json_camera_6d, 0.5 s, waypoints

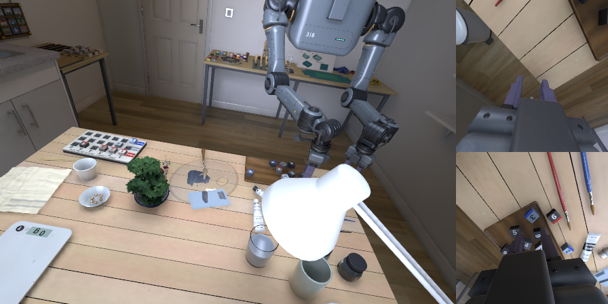R 326 87 874, -12 79 60, -40 51 -76, 35. L 520 93 916, -14 79 59, -55 -56 62, 37. Base. Camera 616, 13 -79 -59
{"right": {"position": [0.326, 0.087, 0.874], "rotation": [0.907, 0.335, -0.255, -0.402, 0.510, -0.760], "gripper": 0.035}, "left": {"position": [0.520, 0.093, 0.916], "rotation": [-0.825, 0.241, -0.512, -0.549, -0.559, 0.621], "gripper": 0.037}, "base": [0.000, 0.000, 0.000]}

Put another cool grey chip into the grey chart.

{"right": {"position": [0.292, 0.115, 0.893], "rotation": [0.891, 0.358, -0.278, -0.432, 0.490, -0.757], "gripper": 0.035}, "left": {"position": [0.520, 0.093, 0.916], "rotation": [-0.825, 0.246, -0.508, -0.550, -0.554, 0.625], "gripper": 0.037}, "base": [0.000, 0.000, 0.000]}
